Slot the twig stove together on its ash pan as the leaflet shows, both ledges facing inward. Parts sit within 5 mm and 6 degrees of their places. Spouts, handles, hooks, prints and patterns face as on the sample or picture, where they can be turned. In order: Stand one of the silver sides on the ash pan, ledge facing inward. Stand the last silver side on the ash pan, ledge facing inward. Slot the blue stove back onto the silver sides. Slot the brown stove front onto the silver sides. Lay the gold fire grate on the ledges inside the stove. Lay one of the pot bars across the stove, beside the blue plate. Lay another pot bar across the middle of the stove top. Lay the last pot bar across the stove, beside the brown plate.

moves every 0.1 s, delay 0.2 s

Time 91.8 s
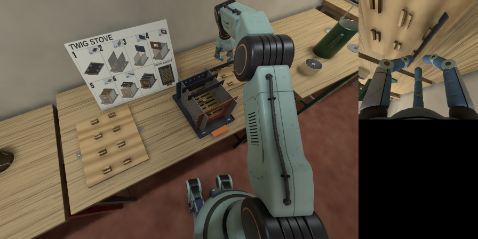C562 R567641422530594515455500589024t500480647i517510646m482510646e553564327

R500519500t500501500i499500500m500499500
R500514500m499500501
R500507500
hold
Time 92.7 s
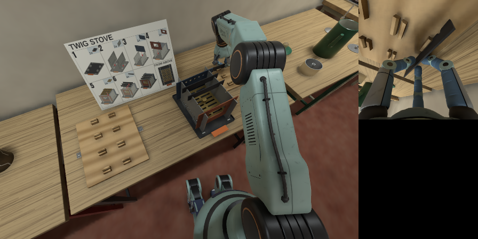C562 R567651422531594514455502589015t500485647i513508646m486508647e553570329

Rt500501500i496497500m504497500
R500501500i498498500m500499500
R500501500t500513493i486491491m514491491
Rt500525484i474484478m527484478
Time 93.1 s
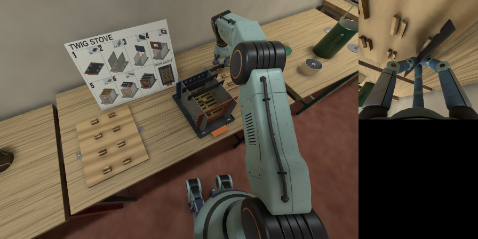C562 R567651422531594514455502589006t500489647i509506647m491506647e553570329

Rt500532476i468480466m534480466
R500497500i470480468m531480468
R500493500t500530478i469480468m532480468
R500488500
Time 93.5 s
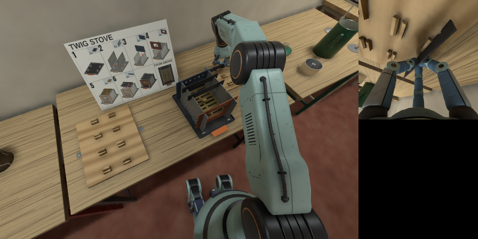C562 R567652422531594514455502589000t500492646i505504645m495504645e553570329

R500485501
R500487501
R500491500
hold
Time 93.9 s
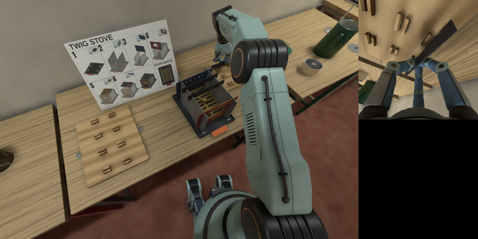C562 R567647422531594514454502589000t500492646i505505645m495505645e553568328

hold
hold
R499494500
R499486498
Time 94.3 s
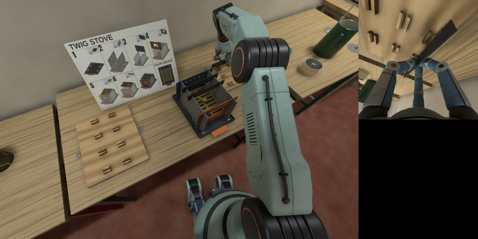C562 R567645422531594514455502589000t500492646i505505645m495505645e553567328

R498475494
R496466488
R491458478
R487455468500499500500
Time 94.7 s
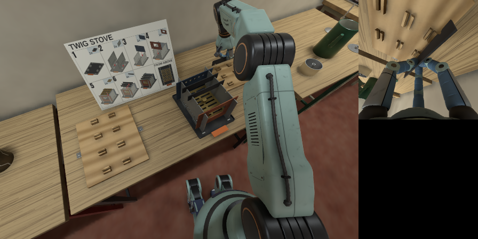C562 R567637420531594514455502589000t500492646i505505645m495505645e552563326

R484457460
R483462455
R481467451
R480472448499499500500
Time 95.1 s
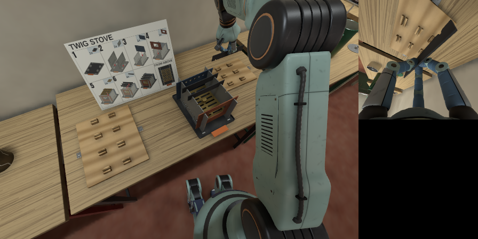C562 R561618405531594515454501589000t500492646i505505645m495504645e550542314

R479476446
R479480445
R478485443499499500500
R477490442
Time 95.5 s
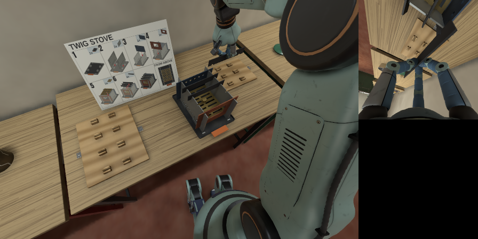C562 R553608386531594516452501588000t500492646i505505645m495504645e549523294

R477496442
R478503444500500500500
R481514453
R486523465499499500500
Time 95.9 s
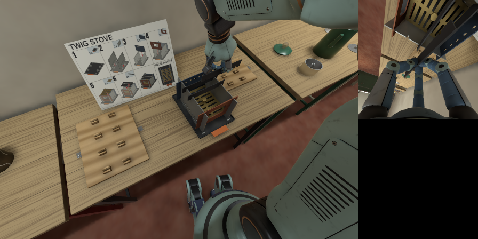C562 R542603357531594517451500587000t500492646i505505645m495504645e550512273

R492525481
R496521492
R499514498
R500507500
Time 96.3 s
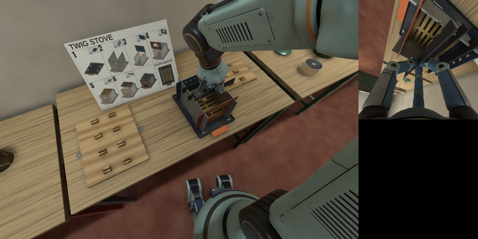C562 R537612344531593517450501587000t500492646i505505645m495504645e551510265

R500503500
hold
hold
hold
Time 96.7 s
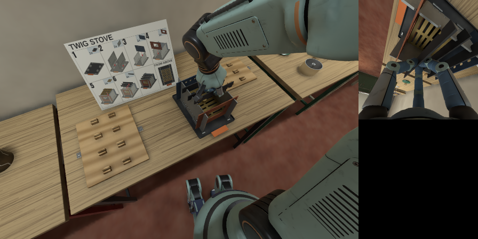C562 R537615344531594517450501587000t500492646i505505645m495504645e551510267

R500502500
R500505500500500501500
R500506500
R500506500
R500507500
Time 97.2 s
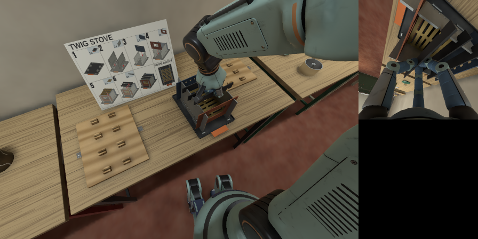C562 R537617344530594517450501587000t500492646i505505645m495504645e550510268

R500508500
R500508500
R500508500
R500507500
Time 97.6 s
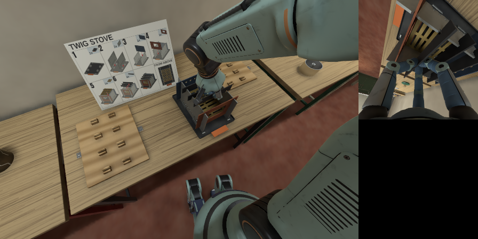C562 R537620344530594517450501587000t500492646i505505645m495504645e550511269

R500507500
hold
hold
R500501500t500523485i475484478m525484478
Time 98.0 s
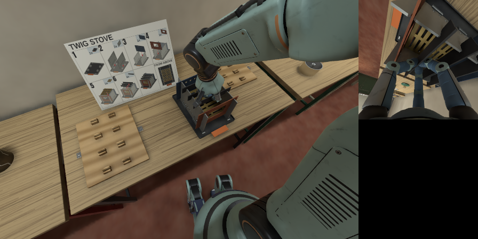C562 R537623344530594517450500587000t500492646i505505644m495505645e549512271

Rt500508496i490494494m510494494
Rt500499500i501500500m499500500
Rt500497500i503501500m498501500
R500501500t500496500i504502500m496502500
Rt500493500i506502501m494503501
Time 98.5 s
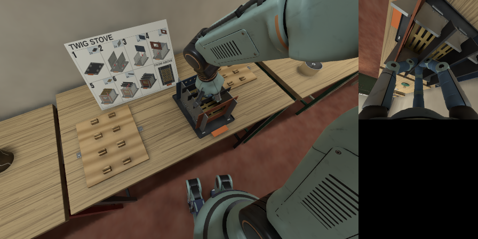C562 R537623344530594517450500587001t500491646i506505645m494505645e549512271

Rt500493500i507502501m494502501
Rt500496500m495502501
hold
hold
